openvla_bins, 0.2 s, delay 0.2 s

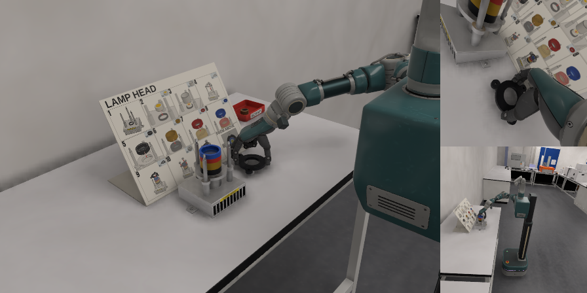R 95 42 1198, 3 87 48, -99 -5 15, 76, tips 15 1 125, 24 91 125, 6 92 125, -9 40 60, -21 39 54. Base. Camera 643, -4 -88 -48

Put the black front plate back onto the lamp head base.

127 116 121 128 128 128 162 128 128 128 128 128 128 128 128 128 128 129 127 128 128 128 128 128 128
